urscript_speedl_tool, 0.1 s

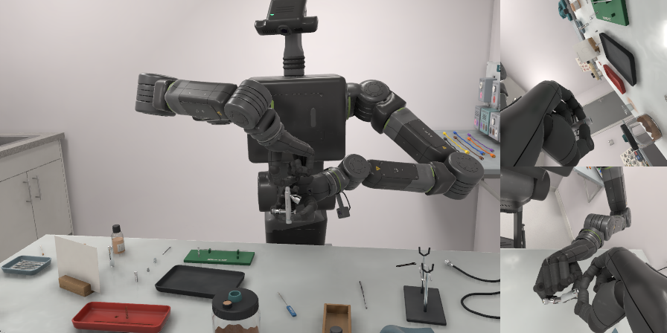R 74 282 937, 4 100 3, 79 -5 61, 0, tips 17 38 107, 20 51 108, 7 44 68, -10 41 61, -21 40 55. L 64 351 930, -37 24 -90, 92 -1 -38, 0, tips 18 -35 106, 19 -55 108, 7 -45 62, -10 -43 56, -22 -42 51. Base. Camera 502, -1 24 97, 100 4 0

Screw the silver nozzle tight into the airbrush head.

speedl(in_tool([0.000, 0.000, 0.000, 0.00, -0.10, 1.34]), a=5) # right
rq_move(255) # right
set_thumb([0.000, 0.000, 0.000]) # right
set_index([0.000, 0.000, 0.000]) # right
set_middle([0.000, 0.000, 0.000]) # right
set_ring([0.002, 0.016, -0.014]) # right
set_little([0.000, 0.000, 0.000]) # right
speedl(in_tool([0.000, 0.000, 0.000, 0.00, 0.00, 0.00]), a=5) # left
rq_move(255) # left
set_thumb([0.000, 0.000, 0.000]) # left
set_index([0.000, 0.000, 0.000]) # left
set_middle([0.000, 0.000, 0.000]) # left
set_ring([0.000, 0.000, 0.000]) # left
set_little([0.000, 0.000, 0.000]) # left
set_base([0.000, 0.000, 0.00])
